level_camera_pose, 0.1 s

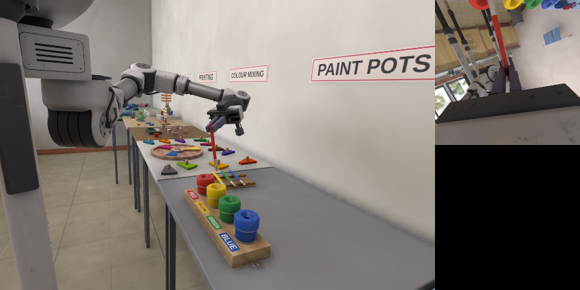R -12 117 715, -44 33 -83, 85 -14 -51, 9. Base. Camera 1130, 1 23 97, 100 -5 0
R497529429456533417585486449009 B500500500

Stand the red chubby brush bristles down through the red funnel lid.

R495528425454528416587496451006
